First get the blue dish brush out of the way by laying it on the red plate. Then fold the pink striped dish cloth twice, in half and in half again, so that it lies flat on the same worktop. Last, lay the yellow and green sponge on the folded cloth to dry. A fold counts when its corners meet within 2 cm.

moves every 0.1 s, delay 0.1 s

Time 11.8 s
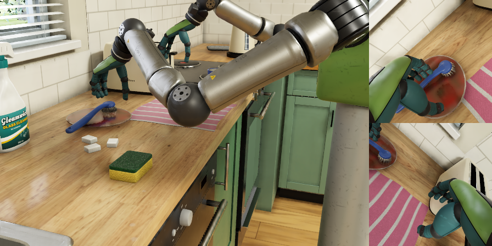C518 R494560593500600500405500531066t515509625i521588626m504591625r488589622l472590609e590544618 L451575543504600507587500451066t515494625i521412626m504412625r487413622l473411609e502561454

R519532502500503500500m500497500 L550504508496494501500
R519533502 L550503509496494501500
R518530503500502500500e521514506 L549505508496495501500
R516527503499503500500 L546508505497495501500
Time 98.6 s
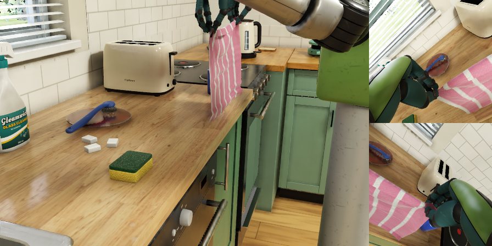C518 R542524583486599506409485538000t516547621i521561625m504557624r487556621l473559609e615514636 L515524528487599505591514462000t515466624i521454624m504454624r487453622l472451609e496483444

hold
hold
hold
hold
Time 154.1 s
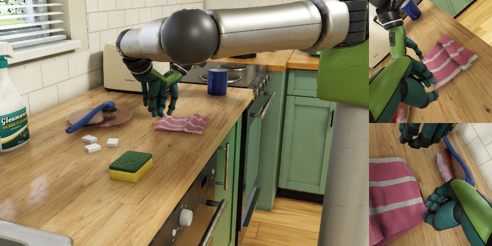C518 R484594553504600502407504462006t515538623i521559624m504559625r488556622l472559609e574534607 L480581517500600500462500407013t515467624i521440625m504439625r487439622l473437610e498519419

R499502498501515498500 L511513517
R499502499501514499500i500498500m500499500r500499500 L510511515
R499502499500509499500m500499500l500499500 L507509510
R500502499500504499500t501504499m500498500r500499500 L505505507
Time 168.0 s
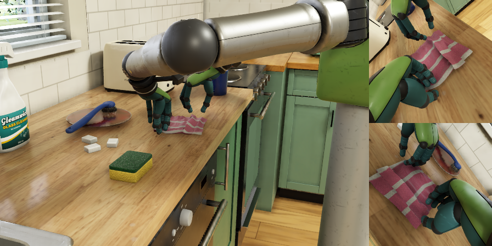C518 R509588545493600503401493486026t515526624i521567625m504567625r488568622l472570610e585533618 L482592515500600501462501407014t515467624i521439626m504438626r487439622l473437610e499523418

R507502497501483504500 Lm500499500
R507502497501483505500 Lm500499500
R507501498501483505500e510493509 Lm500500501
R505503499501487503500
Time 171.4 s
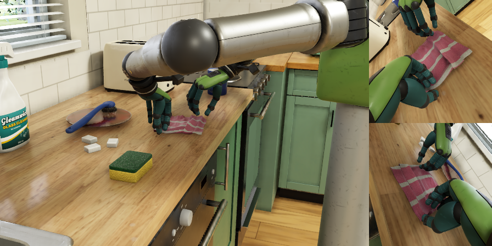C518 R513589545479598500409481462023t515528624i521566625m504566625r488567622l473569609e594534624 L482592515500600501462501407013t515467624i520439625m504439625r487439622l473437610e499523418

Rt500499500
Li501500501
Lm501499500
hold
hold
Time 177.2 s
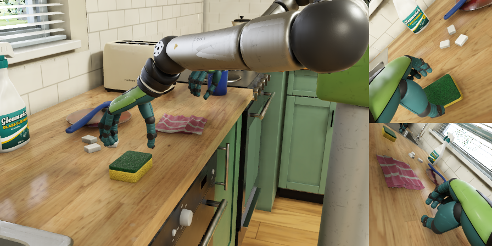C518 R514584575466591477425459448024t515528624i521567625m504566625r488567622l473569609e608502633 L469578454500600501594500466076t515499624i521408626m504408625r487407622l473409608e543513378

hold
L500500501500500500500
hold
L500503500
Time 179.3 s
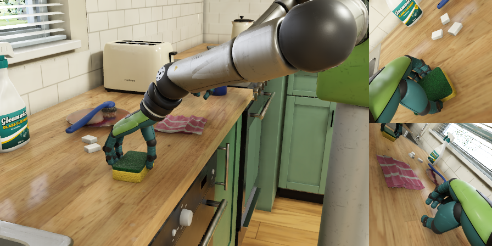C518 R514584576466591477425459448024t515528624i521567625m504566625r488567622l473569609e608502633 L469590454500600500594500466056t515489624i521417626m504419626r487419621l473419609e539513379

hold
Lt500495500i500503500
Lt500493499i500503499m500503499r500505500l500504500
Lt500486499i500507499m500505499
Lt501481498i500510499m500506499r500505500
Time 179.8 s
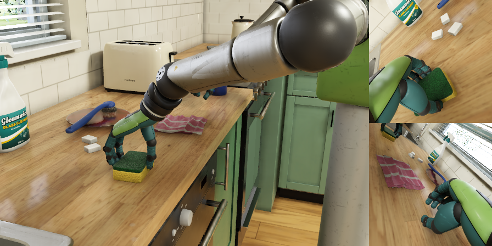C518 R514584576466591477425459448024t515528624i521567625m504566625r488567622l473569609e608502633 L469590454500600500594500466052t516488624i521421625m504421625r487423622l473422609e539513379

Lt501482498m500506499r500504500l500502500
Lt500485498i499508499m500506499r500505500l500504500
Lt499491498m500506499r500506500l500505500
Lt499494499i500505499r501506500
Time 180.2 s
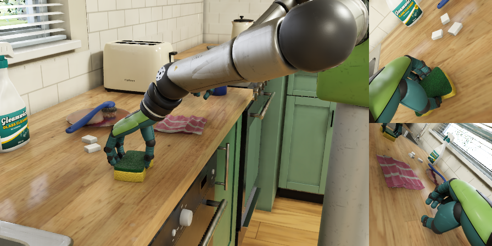C518 R514584576466591477425459448024t515528624i521567625m504566625r488567622l473569609e608502633 L469590454500600500594500466040t517480624i521425625m504425625r487426622l473426609e539513379

Lt499496500i500503500m500504500l500503500
Lt499497500m500503500
Li500502500r500503499
Lt499496500r500503499l500501500
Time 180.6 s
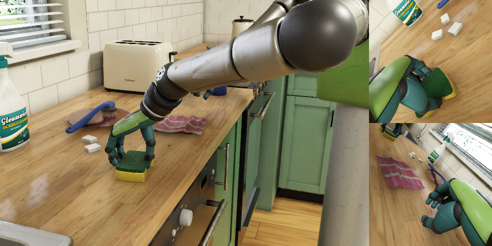C518 R514584576466591477425459448024t515528624i521567625m504566625r488567622l473569609e608502633 L469590454500600500594500466043t516484625i521425625m504426626r488429622l473429609e539513379

Li500502500
L501495502
L502489505t499495499m500502500e502504499
L504479511i500502500
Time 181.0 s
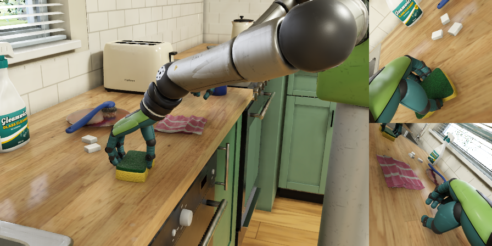C518 R514584576466591477425459448024t515528624i521567625m504566625r488567622l473569609e608502633 L470589455500600500594500466045t516486625i521425626m504427626r487430622l473430609e540514379

L506471518
L509471526
L511476535500499500500
L513486543500498499500
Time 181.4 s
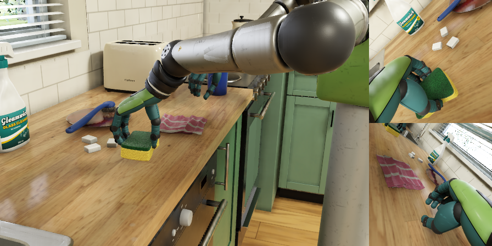C518 R514584576466591477425459448024t515528624i521567625m504566625r488567622l473569609e608502633 L473578463500600500594500466047t516487625i521425626m504426626r487430622l473430609e535515381

L514496549500498499500
L515501552500498500500
L515502552500497500500
L515503552500497500500
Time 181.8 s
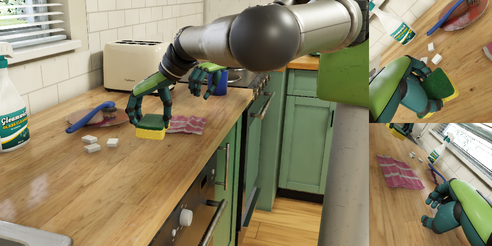C518 R514584575466591477425459448024t515528624i521567625m504566625r488567622l473569609e608502633 L480576484500600500595500470047t516487625i521425626m504426626r487430622l473430609e517517394

L515503553499498500500e454503551
L515502552499498500500e458501555
L515502552500498500500e463503558
L516504552500498500500e468506561
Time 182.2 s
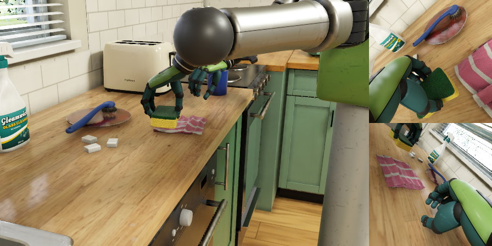C518 R514584576466591477425459448024t515528624i521567625m504566625r488567622l473569609e608502633 L487577507500600500596500473047t516487625i521425626m504426626r487430622l473430609e499518418

L515506551500498500500e474507562
L514508545e482508555
L512510537e489508545
L508509526
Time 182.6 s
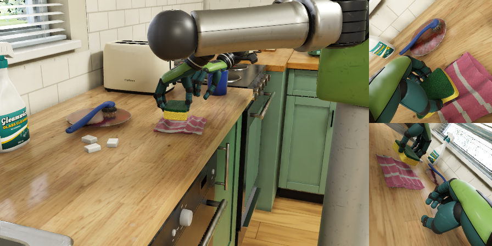C518 R514584576466591477425459448024t515528624i521567625m504566625r488567622l473569609e608502633 L493580528501600500597499476047t516487625i521425626m504426626r487430622l473430609e490521442

L505506515
L502503507
hold
hold
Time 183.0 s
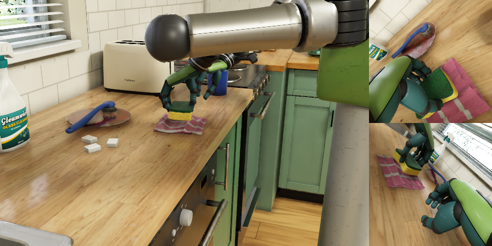C518 R514584576466591477425459448024t515528624i521567625m504566625r488567622l473569609e608502633 L495582534501600500597499476047t516487625i521425626m504426626r487430622l473430609e490523447

hold
L500503499
L500506500500499500500
L500511500
L500513500
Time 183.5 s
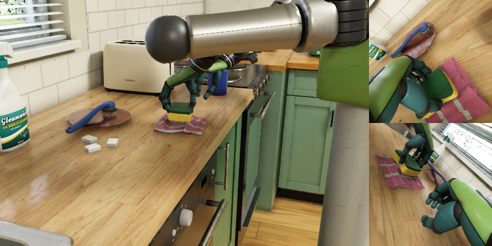C518 R514584576466591477425459448024t515528624i521567625m504566625r488567622l473569609e608502633 L495584534501600500597499476047t516487625i521425626m504426626r487430622l473430609e490524447

L500511500
L500508500t499494500i500502500
Lt499498500i500497500m500497500r500497500l500495501
Lt499505500i500490500m500489500r500486500l500485501
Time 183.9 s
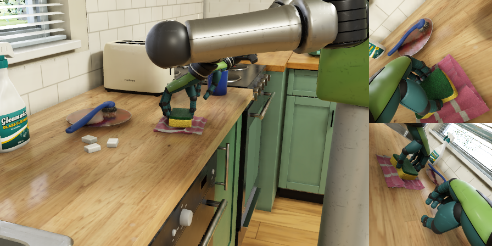C518 R514584576466591477425459448024t515528624i521567625m504566625r488567622l473569609e608502633 L495588534501600500597499476047t516488625i521424626m504426626r487430622l473430609e490526447

L500500500t499509500i500486500m500484500r500482500l500479499
Lt499509500i500488499m500486499r500484499
Lr500490499
Lt500502499m500497499r500496500l500498499
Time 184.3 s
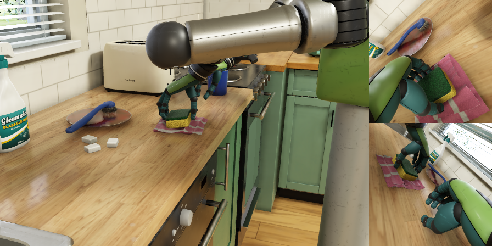C518 R514584576466591477425459448024t515528624i521567625m504566625r488567622l473569609e608502633 L495588534501600500597499476072t515497625i521410626m504410626r487410622l472408608e490526447

hold
hold
hold
hold
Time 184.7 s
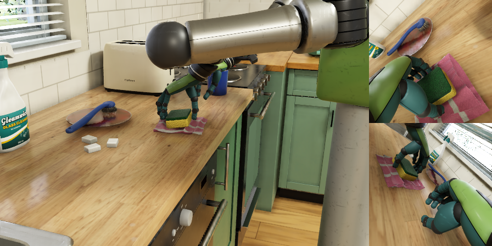C518 R514584576466591477425459448024t515528624i521567625m504566625r488567622l473569609e608502633 L495588534501600500597499476075t515498624i521408625m504408625r487408622l473410609e490526447

R501498500500500499500t500493500i500506500m500507500r500506500l500506500 L500495500
R501496501t500488500i500512500m500512500r500512500l500512500 L500488500
R501493501501501499500t500483500i500516500m500516500r500513500l500515500 L500477500e499486499
R501490501502501498500i500512500m500512500r500512500l500510500 L499469499e499482497
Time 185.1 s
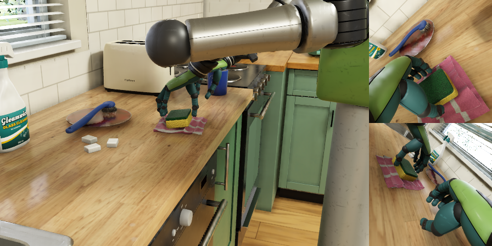C518 R514582576467592477425460448046t515517624i521578625m504577625r487578622l473580610e608500632 L495583533501600500597499476075t515498624i521408625m504408625r487408622l473410609e490523447

R502486502502501497500l500505500 L496464492e500481489
R502482502503501496500l500503500 L492464483e503482478
R503480502503501495500 L487471472e508485464
R503478502503502495500 L482478463e513489453
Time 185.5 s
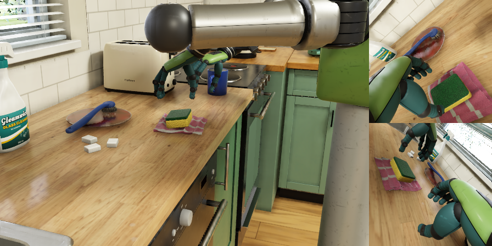C518 R515575577472594481422466448059t515509624i521584625m504584625r487585622l473587609e607486628 L492568527500600500597500476075t515498624i521408625m504408625r487408622l473410609e491516438

R503478502503502495500 L479482457e518492448
R503481502503501496500e498467482 L480483458e521494450
R502485502503501497500e502479489 L482485462
R502489502502501497500e503487494 L485488468
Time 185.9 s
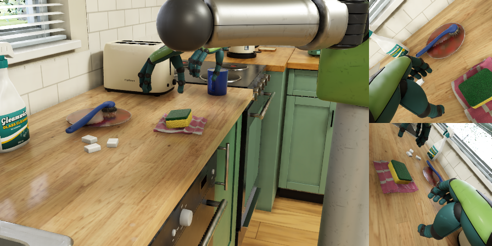C518 R516567578477596486419473449060t515509624i521584625m504584625r487585622l473587609e606473621 L483561509500600500597500476075t515498624i521408625m504408625r487408622l473410609e499513416

R501492501e502492496 L489492478
R501495500501500499500e501495497 L493495487
Re501498499 L497497495
L499499498
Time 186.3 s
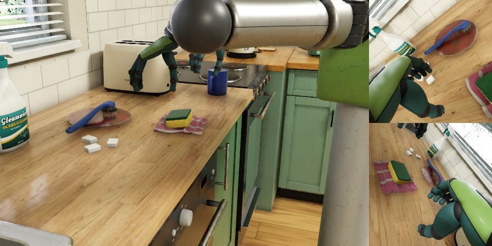C518 R517564578478597487418475448060t515509624i521584625m504584625r487585622l473587609e607470620 L480558502500600500597500476075t515498624i521408625m504408625r487408622l473410609e504513410

hold
hold
hold
hold
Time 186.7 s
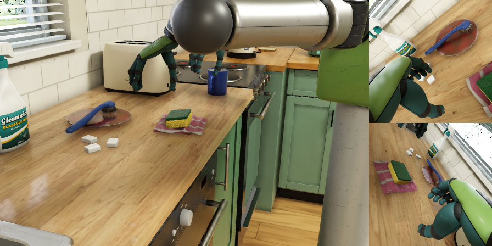C518 R517564578478597487418475449060t515509624i521584625m504584625r487585622l473587609e607470620 L479558502500600500597500476075t515498624i521408625m504408625r487408622l473410609e504513409

hold
hold
hold
hold
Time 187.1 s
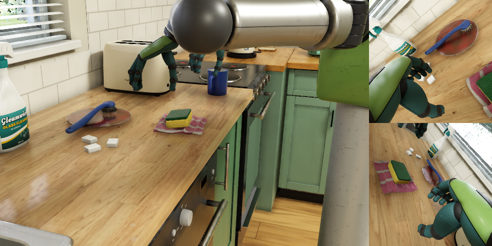C518 R517564578478597487418475449060t515509624i521584625m504584625r487585622l473587609e607470620 L479558502500600500597500476075t515498624i521408625m504408625r487408622l473410609e504513409

done
